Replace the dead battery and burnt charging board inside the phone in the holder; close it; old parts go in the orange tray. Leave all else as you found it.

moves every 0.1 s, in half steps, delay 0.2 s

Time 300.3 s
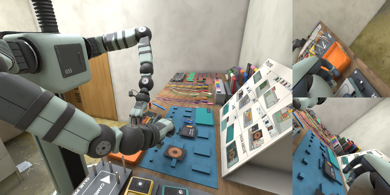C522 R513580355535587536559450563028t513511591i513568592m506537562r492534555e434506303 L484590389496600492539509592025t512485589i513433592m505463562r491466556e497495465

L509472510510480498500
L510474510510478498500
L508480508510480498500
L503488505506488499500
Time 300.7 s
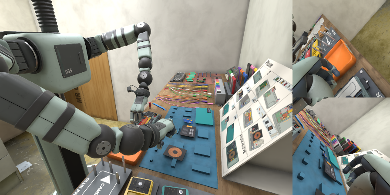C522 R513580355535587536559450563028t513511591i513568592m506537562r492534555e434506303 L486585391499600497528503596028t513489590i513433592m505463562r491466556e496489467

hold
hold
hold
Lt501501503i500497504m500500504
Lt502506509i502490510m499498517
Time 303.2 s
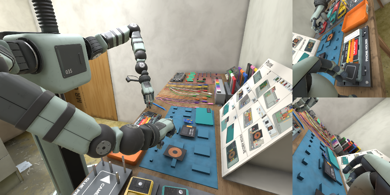C522 R513580355535587536559450564028t513511591i513568592m506537562r492534555e434506303 L498582434500600500461500592033t513485605i520439605m506438605r491466556e478488511

L510500543500482500500t500498500i500501500m500501500
L505498521t500497500i500502500m500502500
Lt501493499i499503500m500504500r500500498
Lt500501500i500499500m500500501r500500501
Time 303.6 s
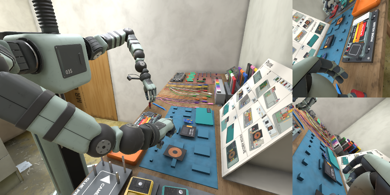C522 R513580356535587536559450564028t513511591i513568592m506537562r492534555e434506303 L501582444500600500449501586028t513481604i520441605m505440605r491466555e470493520

Lt500502500m500499500
L496500501
L495508505
L496518509500498500500
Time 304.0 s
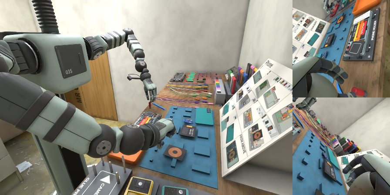C522 R513580355534587536559450564028t513511591i513568592m506537562r492534555e434506303 L501582444500600500449500586027t513480604i520440605m506441605r491466556e470493520

L497526507
L497526503
L498524500
L498520500
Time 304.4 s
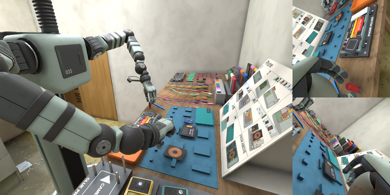C522 R513580355535587536559450564028t513511591i513568592m506537562r492534555e434506303 L500587445500600500448500585028t513481604i520440605m506440605r491466556e471495520

L498512500
hold
hold
Lt500499500i500501500m500501500
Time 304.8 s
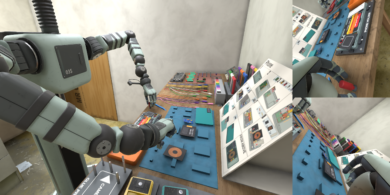C522 R513580355535587536559450564028t513511591i513568592m506537562r492534555e434506303 L500590445500600500448500585028t513481604i520440605m506440605r491466556e472496519

Lt500495500i500505500m500504500
Lm500504500
Lt500496500i500505500m500504500
Lt500497500i500505500m500504500
Lt500497500i500505500m500504500
Lt500497500i500505500m500505500
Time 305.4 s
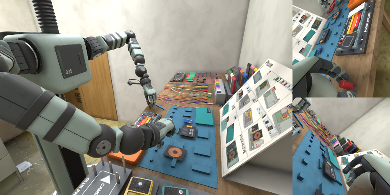C522 R513580355535587536559450564028t513511591i513568592m506537562r492534555e434506303 L500590445500600500448500585018t513476604i520446605m505445605r491466556e472496519

Lt500496500i500505500m500505500
Lt500496500i500505500m500505500
Lt500496500i500506500m500505500
Lt500501500i499500500m500505500
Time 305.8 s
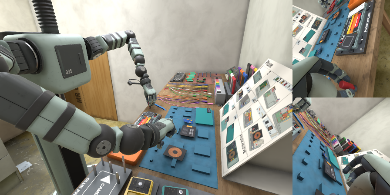C522 R513580355535587536559450564028t513511591i513568592m506537562r492534555e434506303 L500590445500600500448500585009t513473604i520451606m505451605r491466556e472496519

L498500500t500497499i499503499m500501499
Lt501491497i499504498m499502498r500500498
Lt501488496i499505498
Lt501489497m500503499r500500497
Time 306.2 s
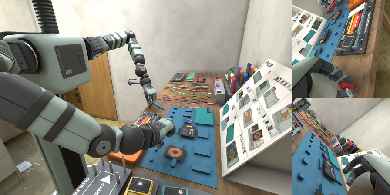C522 R513580355535587536559450564028t513511591i513568592m506537562r492534555e434506303 L500590445500600500448500585007t513473605i520453606m506454605r491466556e472496519

L498492500t501491498i499506498m500503499
L498486500r500500498
L498484498r500500498
L498484498
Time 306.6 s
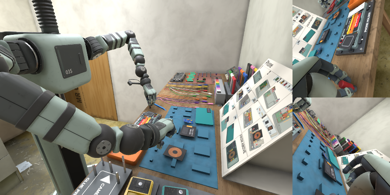C522 R513580355534587536559450564028t513511591i513568592m506537562r492534555e434506303 L500589445500600500448500585005t512471604i521453606m505453605r491466553e472495519

L501478496i498506498r500500498
L506472490
L507472468500502500500r500499498
L502476446500502502500
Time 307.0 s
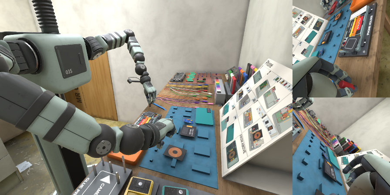C522 R513580355535587536559450564028t513511591i513568592m506537562r492534555e434506303 L501585444500600500448500585005t512471604i521453606m505453605r491466550e471493519

L495484425501502504500
L487492415501504504500t502491497r500499498
L483496416
L483496426500502502500e542490425
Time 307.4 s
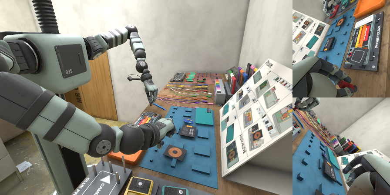C522 R513580355535587536559450564028t513511591i513568592m506537562r492534555e434506303 L501581432498600500449499586005t512471604i520453606m505453605r491465549e482486505

L488496445500502502500
L494498464
L498498482
hold
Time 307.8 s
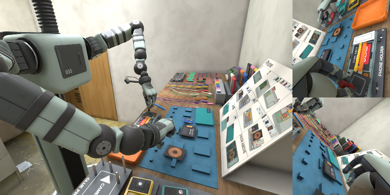C522 R513580355535587536559450563028t513511591i513568592m506537562r492534555e434506303 L499581418497600501451497587005t512471604i521453606m505453605r491464547e488484492

Li498507497m500504498
hold
L498500502t502490497
L501508504498502498500
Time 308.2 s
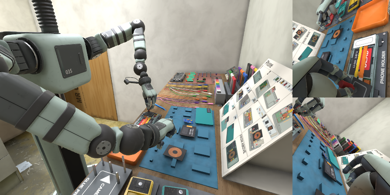C522 R513580355535587536559450564028t513511591i513568592m506537562r492534555e434506303 L499581417497600501451498587005t512471604i520453606m505454605r491464547e489484491

L501514506495502497500
L501516506
L501514504
hold
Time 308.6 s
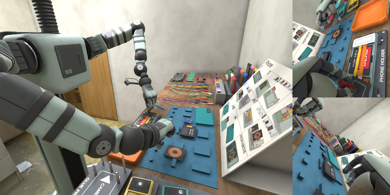C522 R513580355535587536559450563028t513511591i513568592m506537562r492534555e434506303 L499583417498600499452500588005t512471604i520453605m505454605r491464547e489487493

hold
L498492500t502489496
L498484500
L498476500
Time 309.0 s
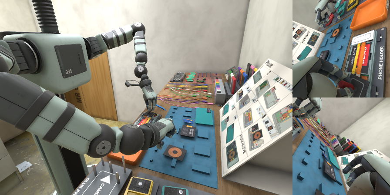C522 R513580355535587536559450563028t513511591i513568592m506537562r492534555e434506303 L500584418498600499452500588005t512471604i520453605m505454605r491464547e489487493

L496476501
L496484501
hold
hold
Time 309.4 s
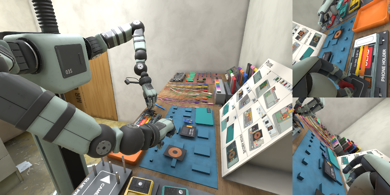C522 R513580355535587536559450564028t513511591i513568592m506537562r492534555e434506303 L499580418498600499452500588004t512471604i520453605m505454605r491464547e488484494

hold
hold
L509498512500496500500
L523498528500494500500
L537500545500490500500
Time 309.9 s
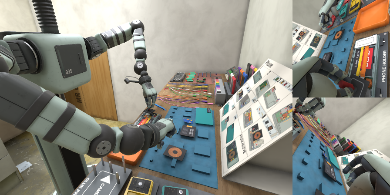C522 R513580355535587536559450563028t513511591i513568592m506537562r492534555e434506303 L500580418498600499452500588004t512471604i520453605m505454605r491464547e487484494

L548500559498488500500
L559500571498484500500
L562500574498484500500
L563500576500484500500e473520545
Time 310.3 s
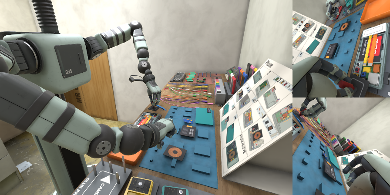C522 R513580355535587536559450563028t513511591i513568592m506537562r492534555e434506303 L508580428498600498445500583004t512471604i520453605m505454605r491464547e482486504

L562502572500484500500e478522538
L551514560500486500500e490518519
L537524545500490498500
L519530522
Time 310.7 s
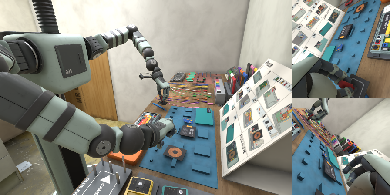C522 R513580355535587536559450564028t513511591i513568592m506537562r492534555e434506303 L522581443498600497435501576004t512471604i520453605m505454605r491464547e478490512

L506528507500498500500
L498518500
hold
hold
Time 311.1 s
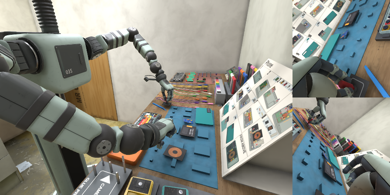C522 R513580355534587536559450564028t513511591i513568592m506537562r492534555e434506303 L526587448498600497433501574004t512471604i520453605m505454605r491464547e479493512

hold
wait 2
L500498498
hold
hold
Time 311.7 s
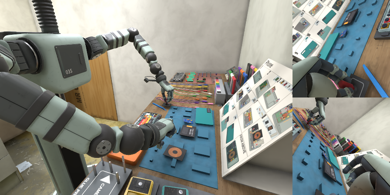C522 R513580355535587536559450564028t513511591i513568592m506537562r492534555e434506303 L526587448498600497433501574004t512471604i520453605m505454605r491464547e479493511

hold
L498500498
L498504498
L498506500
L498504500
L498504500
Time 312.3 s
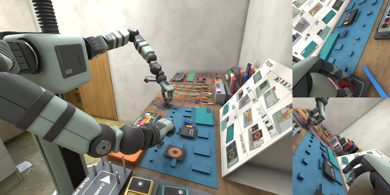C522 R513580355535587536559450564028t513511591i513568592m506537562r492534555e434506303 L526588448498600497433501574004t512471604i520453605m505454605r491464547e479493511

L498504498
hold
Lt502492498m500503499
hold
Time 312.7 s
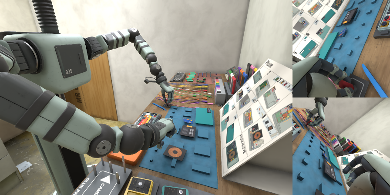C522 R513580355535587536559450564028t513511591i513568592m506537562r492534555e434506303 L526589448498600497433501574005t513471604i520453605m505454605r491464547e480493511

hold
Lm500502499
L498500500500500502500
L502502498510500508500
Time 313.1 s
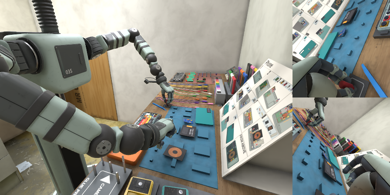C522 R513580355535587536559450564028t513511591i513568592m506537562r492534555e434506303 L526589448498600497433501574005t513472604i520453605m505454605r491464547e480493511

L505502493518500516500
L506502488523500521500t501490497
L506504488526500523500t501488497m500503499
L506504490526500523500t501487496
